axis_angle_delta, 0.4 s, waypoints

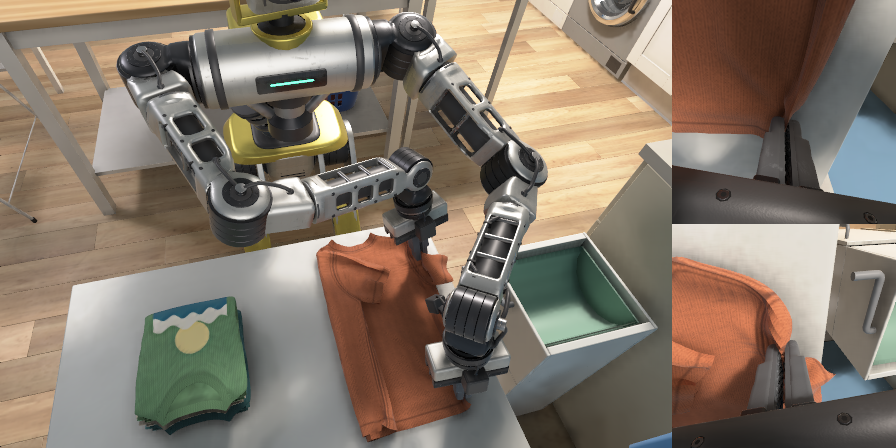R 304 203 743, 19 19 -96, -19 97 15, 4. L 572 177 735, 20 11 -97, 7 99 13, 2. Base. Camera 727 -79 1439, -60 15 -79, 24 97 1

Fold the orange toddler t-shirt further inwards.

right position: 0.0 -1.0 1.4; rotation: 0.81 0.23 -0.54 5.6; gripper: 0.6
left position: 0.0 -0.6 0.8; rotation: 0.94 -0.26 0.23 6.1; gripper: 0.0
base: 0.0 0.0 0.0
